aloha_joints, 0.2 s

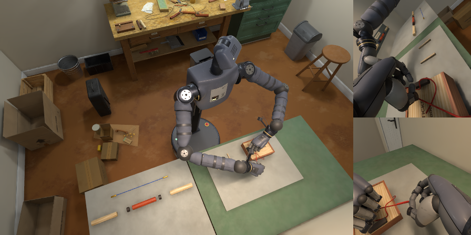R joints 61 27 -68 82 88 -47 22, 571 37 976, -34 55 -77, 85 53 0, 0, tips 17 42 107, 19 51 108, 6 45 63, -10 43 56, -22 42 51. L joints 48 50 -61 110 88 -49 -44, 477 89 943, 19 -19 -96, -7 98 -21, 0, tips 18 -37 105, 19 -56 106, 7 -44 67, -10 -42 60, -21 -40 55. Torso joints 743. Base. Camera 647 -580 2170, -44 23 -87, 47 88 0
[0.842, 0.868, -1.068, 1.918, 1.531, -0.849, -0.773, 0.00, 0.018, -0.037, 0.105, 0.019, -0.056, 0.106, 0.007, -0.044, 0.067, -0.010, -0.042, 0.060, -0.021, -0.040, 0.055, 1.068, 0.470, -1.187, 1.437, 1.544, -0.813, 0.388, 0.00, 0.017, 0.042, 0.107, 0.019, 0.051, 0.108, 0.006, 0.045, 0.063, -0.010, 0.043, 0.056, -0.022, 0.042, 0.051, 0.743, 0.000, 0.000, 0.000]

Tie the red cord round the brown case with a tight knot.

[0.841, 0.868, -1.068, 1.916, 1.533, -0.849, -0.775, 0.19, 0.017, -0.025, 0.106, 0.017, -0.071, 0.107, 0.007, -0.044, 0.069, -0.010, -0.041, 0.062, -0.021, -0.039, 0.057, 1.054, 0.513, -1.180, 1.487, 1.548, -0.818, 0.393, 0.00, 0.021, 0.063, 0.091, 0.023, 0.033, 0.093, 0.006, 0.045, 0.063, -0.010, 0.044, 0.055, -0.022, 0.042, 0.051, 0.743, 0.000, 0.000, 0.000]
